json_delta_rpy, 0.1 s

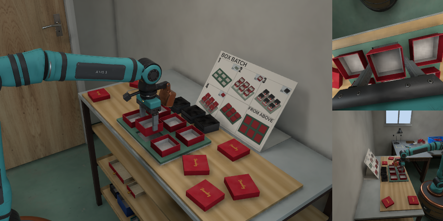R 661 126 83, 0 0 -100, -24 97 0, 81. Camera 348 -932 780, 30 81 -50, 94 -34 0

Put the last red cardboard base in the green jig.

{"arm": {"position": {"x": -0.2, "y": 0.0, "z": -4.8}, "grip": 0.72}}
